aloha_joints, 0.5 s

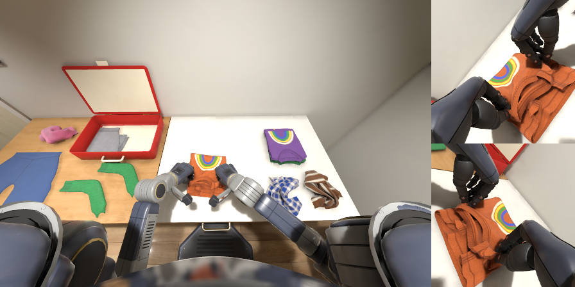R joints -86 -21 38 119 -6 -63 28, 346 -24 809, 9 4 -99, 89 45 10, 0, tips 16 39 126, 22 54 127, 3 53 126, -12 47 122, -28 49 109. L joints -1 -23 -4 123 15 -61 -25, 351 117 810, 9 -4 -99, -89 45 -10, 0, tips 15 -41 124, 22 -52 126, 7 -46 124, -12 -47 122, -28 -49 109. Torso joints 579. Base. Head 0 54. Camera 104 0 1430, 58 0 -81, 0 -100 0
[-0.016, -0.394, -0.076, 2.146, 0.270, -1.059, -0.443, 0.00, 0.015, -0.041, 0.124, 0.022, -0.052, 0.126, 0.007, -0.046, 0.124, -0.012, -0.047, 0.122, -0.028, -0.049, 0.109, -1.493, -0.361, 0.659, 2.069, -0.111, -1.101, 0.489, 0.00, 0.016, 0.039, 0.126, 0.022, 0.054, 0.127, 0.003, 0.053, 0.126, -0.012, 0.047, 0.122, -0.028, 0.049, 0.109, 0.579, 0.000, 0.000, 0.000, 0.001, 0.950]

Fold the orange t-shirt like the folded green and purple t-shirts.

[-0.017, -0.400, -0.076, 2.149, 0.269, -1.056, -0.443, 0.00, 0.020, -0.079, 0.103, 0.018, -0.028, 0.114, 0.005, -0.039, 0.120, -0.012, -0.048, 0.122, -0.028, -0.049, 0.109, -1.493, -0.360, 0.660, 2.071, -0.109, -1.103, 0.487, 0.00, 0.020, 0.081, 0.103, 0.019, 0.029, 0.115, 0.005, 0.041, 0.119, -0.013, 0.047, 0.122, -0.028, 0.049, 0.109, 0.579, 0.000, 0.000, 0.000, 0.003, 0.950]
